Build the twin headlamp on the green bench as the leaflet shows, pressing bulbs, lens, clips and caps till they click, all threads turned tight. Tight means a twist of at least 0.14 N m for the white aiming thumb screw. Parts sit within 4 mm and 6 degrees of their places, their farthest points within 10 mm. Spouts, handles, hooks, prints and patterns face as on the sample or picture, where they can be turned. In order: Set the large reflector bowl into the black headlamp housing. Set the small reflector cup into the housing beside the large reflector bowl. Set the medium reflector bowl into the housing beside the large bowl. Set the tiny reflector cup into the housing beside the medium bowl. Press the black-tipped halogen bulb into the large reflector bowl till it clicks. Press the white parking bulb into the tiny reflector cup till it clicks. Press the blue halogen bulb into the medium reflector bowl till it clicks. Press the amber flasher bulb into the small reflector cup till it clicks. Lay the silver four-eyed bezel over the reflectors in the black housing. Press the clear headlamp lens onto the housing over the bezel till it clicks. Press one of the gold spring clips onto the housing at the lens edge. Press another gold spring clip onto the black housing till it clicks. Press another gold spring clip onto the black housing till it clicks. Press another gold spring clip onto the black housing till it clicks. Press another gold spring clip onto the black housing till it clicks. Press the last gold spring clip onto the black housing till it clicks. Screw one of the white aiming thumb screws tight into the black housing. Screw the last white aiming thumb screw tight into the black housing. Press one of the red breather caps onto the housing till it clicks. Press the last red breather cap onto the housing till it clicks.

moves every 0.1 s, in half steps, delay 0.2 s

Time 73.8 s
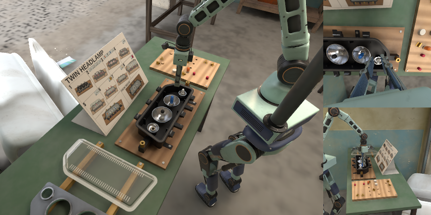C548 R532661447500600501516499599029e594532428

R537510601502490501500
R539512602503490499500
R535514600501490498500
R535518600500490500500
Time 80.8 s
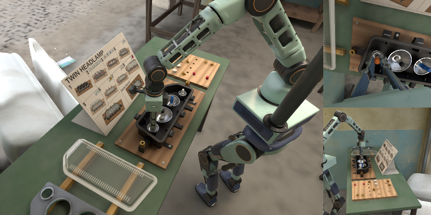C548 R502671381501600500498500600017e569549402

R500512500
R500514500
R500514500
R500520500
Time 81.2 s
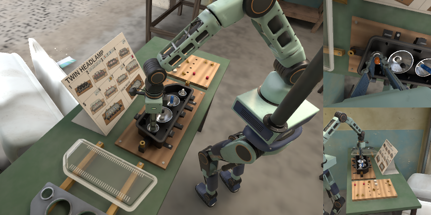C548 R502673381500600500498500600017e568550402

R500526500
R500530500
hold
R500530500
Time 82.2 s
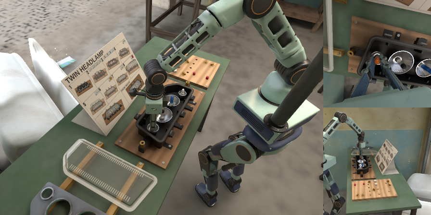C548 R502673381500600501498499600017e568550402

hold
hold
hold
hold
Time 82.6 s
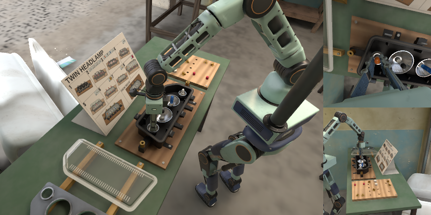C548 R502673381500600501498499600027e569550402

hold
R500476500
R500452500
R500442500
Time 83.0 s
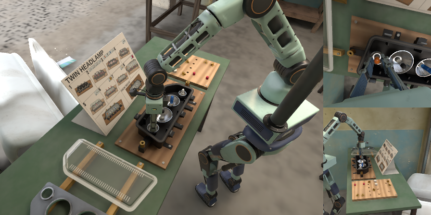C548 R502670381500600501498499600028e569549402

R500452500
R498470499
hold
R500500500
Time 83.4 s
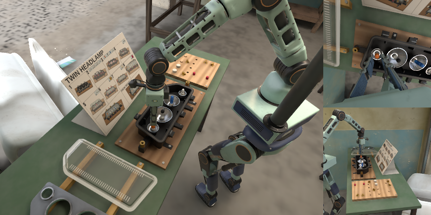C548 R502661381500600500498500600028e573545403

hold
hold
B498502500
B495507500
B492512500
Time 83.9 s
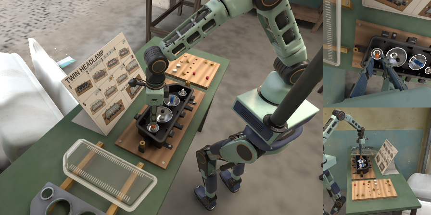C548 R502661381500600500498500600027e573545402

B488517500
B485521500
B482525500
B480529500
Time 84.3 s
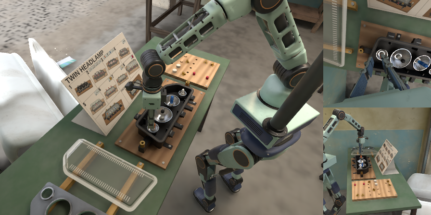C548 R499661373500600500498500600027e570545395

B478532500
B476534500
B475536500
B474537500
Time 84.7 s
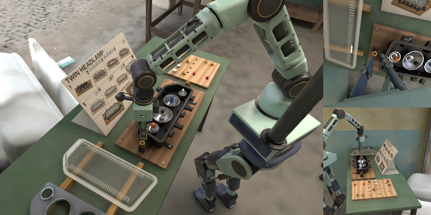C548 R492661358500600500498500600027e563545380

B474538500
B474537500
B475536500
B476534500
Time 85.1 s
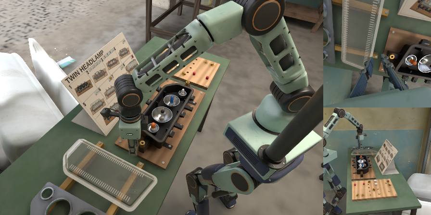C548 R483661340500600501498499600027e554545362

B478531500
B480528500
B482525500
B484522500
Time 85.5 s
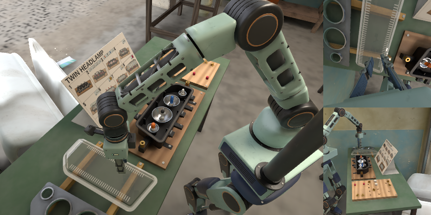C548 R476661325500600501498499600027e547545347

B487518500
B491513500
B495508500
B498503500
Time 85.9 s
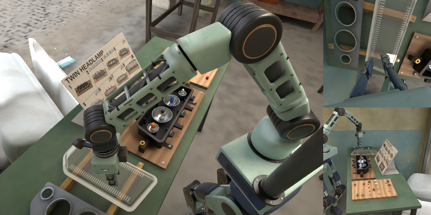C548 R472661316500600501498499600027e543545338

hold
hold
hold
hold
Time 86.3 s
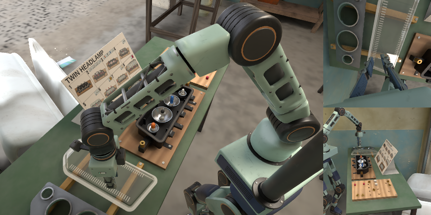C548 R472661315500600501498499600027e543545337

R483502489500488500516
R468504477500474500500
R460508470500468500500
R460508470500464500500
R461508473500464500500
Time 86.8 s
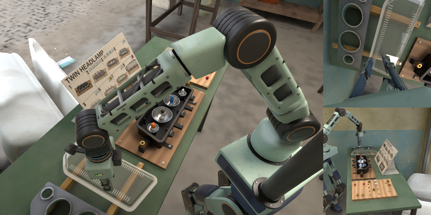C548 R467662312500600501485499599044e538549336

R461510473499464502500
R460512475499464502500
R461512473498464499500
R459514472500462500500
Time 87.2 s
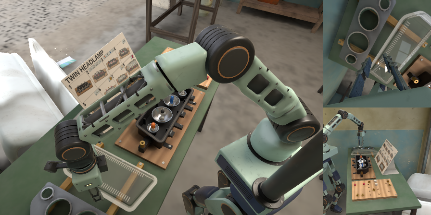C548 R458664306500600501459499591043e532557334

R459514472499462502500
R463516474499464502500
R462516475499464502500
R461520473499464502500
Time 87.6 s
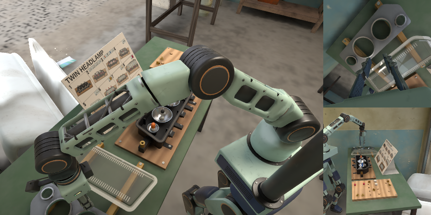C548 R450666300500600501435500576043e525568332

R463522474500464500500
R464526476500464500500
R468530477497466501500
R478532485499474502500
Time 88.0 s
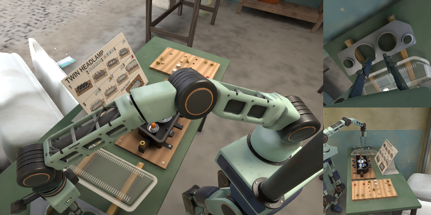C548 R441672294500600501415500553043e520582327

R486530493499484502500
R495516496
hold
R500498500
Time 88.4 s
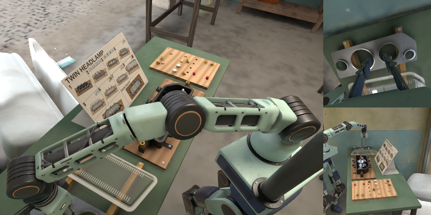C548 R438677292500600500409500541043e518590325

hold
hold
R503512497
R506524496502500501500
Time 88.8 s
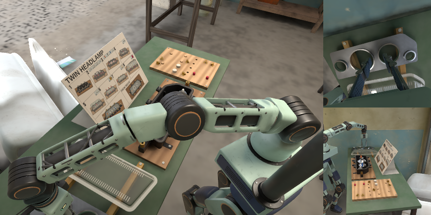C548 R438677292499600500409499541043e518590325

R505530498
R503524499
R500514500
R500506500
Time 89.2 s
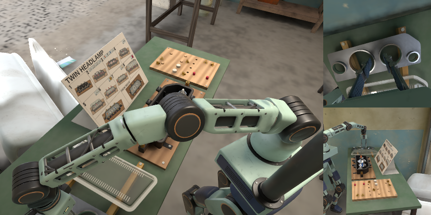C548 R438683291499600501409499541043e518591324

hold
R501500503500500500475
R499500502
hold
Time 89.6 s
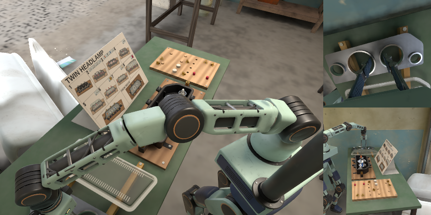C548 R439683291499600501409499541043e518591325

hold
hold
hold
hold
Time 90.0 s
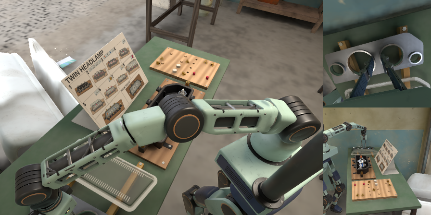C548 R438683292499600501409499541026e518592325

hold
R503476503500502500500
R507450509500504500500
R519428530500512500500
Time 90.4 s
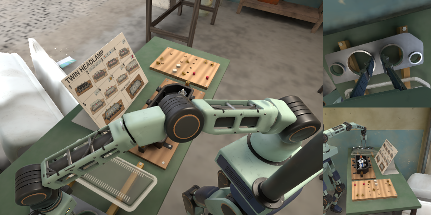C548 R439683292499600501409499542026e518590325

R534426551498520499500
R547434570498526499500
R555446578501528498500
R558456585501532498500
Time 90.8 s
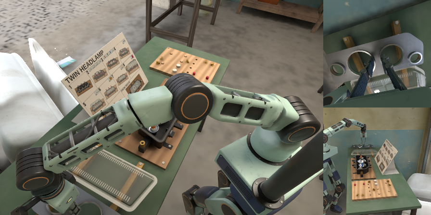C548 R445668302498600500416498554026e524570334

R559464588501532498500
R559470590501532498500
R559474588499534497500
R559478588499534497500
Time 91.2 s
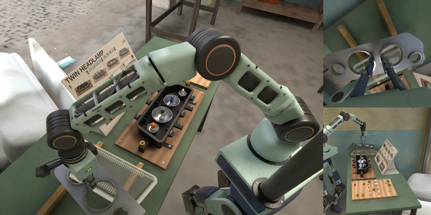C548 R458660320498600500431498572026e535552344

R560482592501534498500
R560484590501534498500
R560486590501534498500
R560490592501534498500
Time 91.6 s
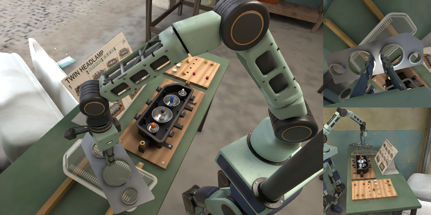C548 R469656337498600500449499586026e547541352

R560492590501534498500
R560494590501534498500
R560494590501534498500
R559496590499534497500
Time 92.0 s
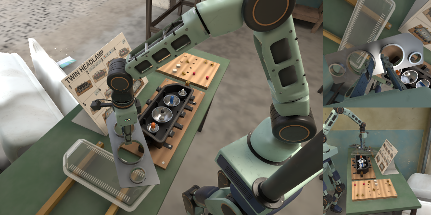C548 R482654357499600500473499596026e557535357

R559498590498534499500
R562502593500534500500
R562504591501534498500
R560506590501534498500
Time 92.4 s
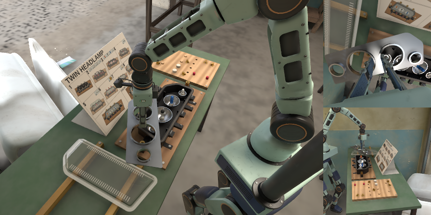C548 R495654377499600499498501600026e565531362

R557508589501534498500
R559512590501534498500
R559518590501534498500
R552526579500530500500
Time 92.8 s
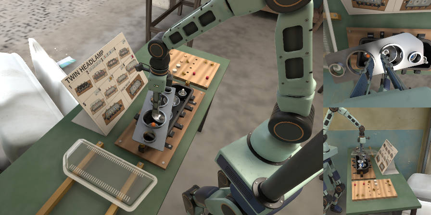C548 R508656397499600500524500597026e569531367

R542532565502524501500
R526532539502514501500
R511528517501506498500
R503516503501502498500
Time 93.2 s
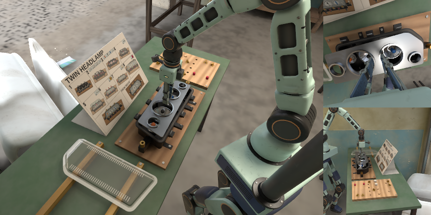C548 R519663413499600500544501590026e569533373

hold
hold
hold
hold
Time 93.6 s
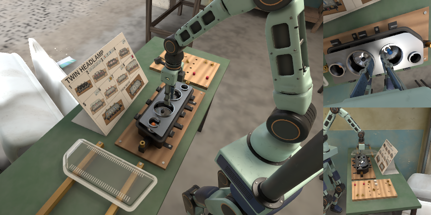C548 R519665414500600500545500589026e568534374

R496502505
R495504509502500501500
R495508507
R497508501
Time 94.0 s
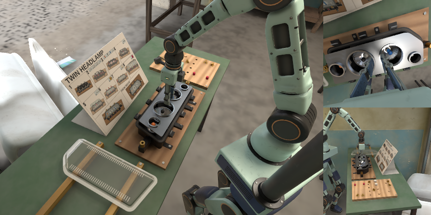C548 R518665415500600501545500589026e567534374

R500510500
R501510498
R501512498
R500514500
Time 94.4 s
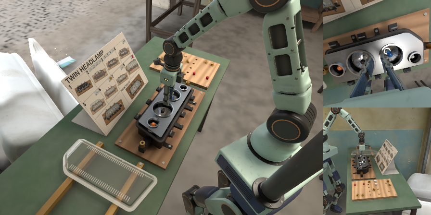C548 R518668415500600501545499589026e566535375

R500516500
R500514500
R500512500
R500510500
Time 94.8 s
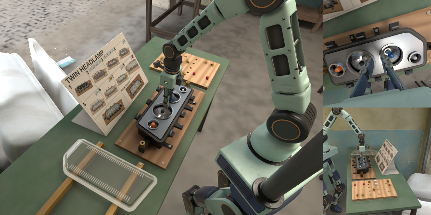C548 R518671415500600501545499589026e565536377

R500510500
R500508500
R500506500
R500504500
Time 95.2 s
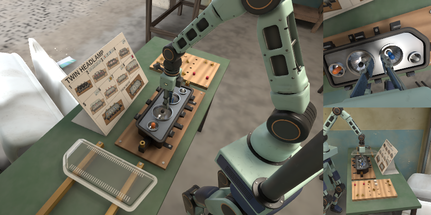C548 R518673415500600501545499589026e564538378

hold
hold
R500500500
R499500502500500500510
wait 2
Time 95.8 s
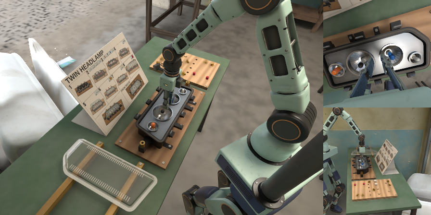C548 R518674415500600501545499589026e563538378

hold
hold
hold
R499476497
R495452492
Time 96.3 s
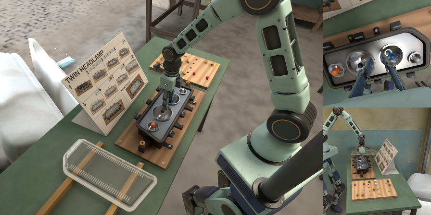C548 R518674415500600501545499589036e563538378

R481444472
R463452450
R448468432
R441480418500500500540
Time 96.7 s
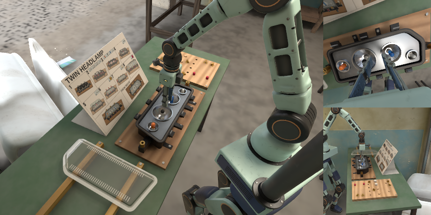C548 R515664411499600501545499589036e567533371

R435490410500502500540
R435498410498502499540
R435504410498500499540
R434506412500498500540
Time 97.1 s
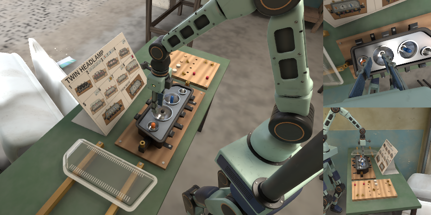C548 R502660393500600501546499589050e562533364

R434510412500500500540
R434512412499500502540
R434516412499500502540e456524463
R434518412
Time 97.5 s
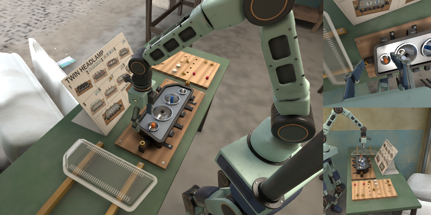C548 R488662374500600501545499589105e553537358

R434520412
R436524413
R437528415
R437530415
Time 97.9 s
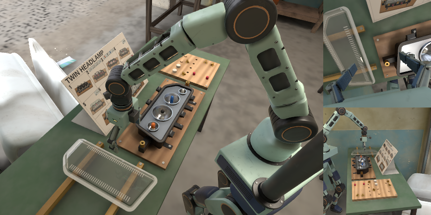C548 R474666354500600501545499589138e543545349

R443534424
R451538435
R470536459
R484530479
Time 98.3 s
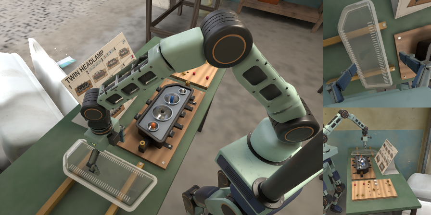C548 R461673337501600501545499589138e532555342

R495516496
hold
hold
hold
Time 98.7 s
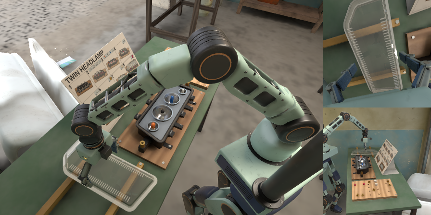C548 R458678333500600501545499589138e530559340

hold
R499514497
R497526497
R499530497497498501500
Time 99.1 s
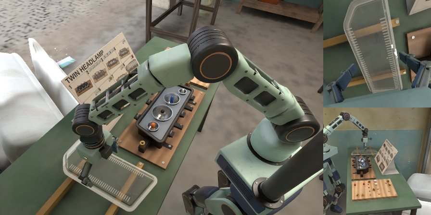C548 R458679333500600501545500589138e530559340

R500524500
R501514503500500500500
R498508499
hold
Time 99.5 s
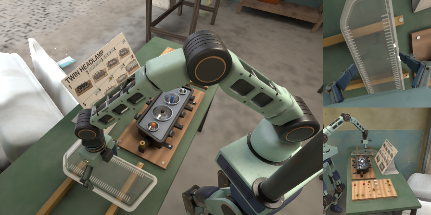C548 R458684333499600500545500589138e528562341

hold
R500498500500500500475
hold
R500500500
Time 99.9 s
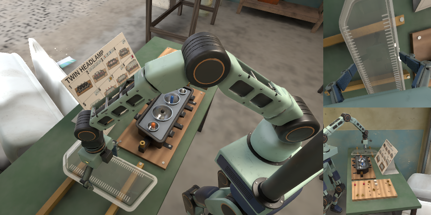C548 R458684332500600500545500589134e528562340

hold
hold
hold
hold
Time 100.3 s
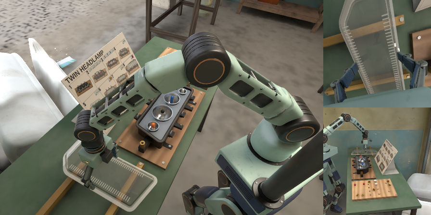C548 R458684332500600500545500589128e528562340

hold
R504478500499502502500
R512454502499504502500
R529430513500512500500
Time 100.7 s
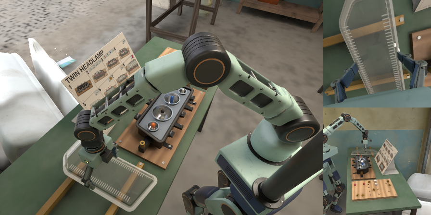C548 R458683332499600500545500589128e529561341

R546424525501520498500
R553430541501528498500
R557444553501532498500
R553458558499534497500
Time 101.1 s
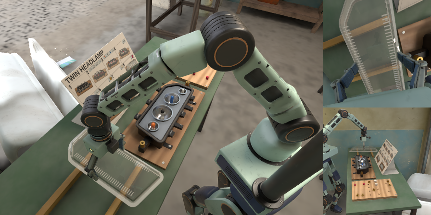C548 R468667339498600500560501580128e539548342

R550466561500536500500
R546474562500536500500
R543478563501534498500
R540482564501534498500
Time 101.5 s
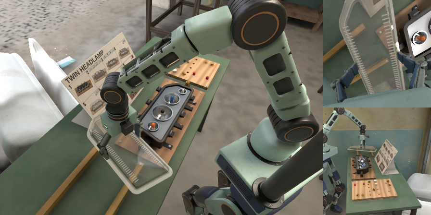C548 R479660352498600500579502561128e549539346

R540484564501534498500
R542488565500534500500
R540490564500534500500
R540492564501536498500
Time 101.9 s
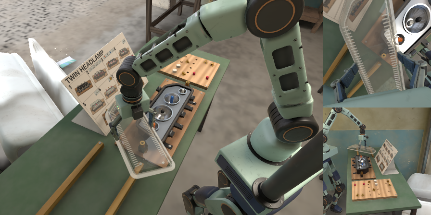C548 R488658367498600500592502538128e556535349

R539492563501536498500
R540496564500536500500
R540498564500534500500
R542500565501534498500
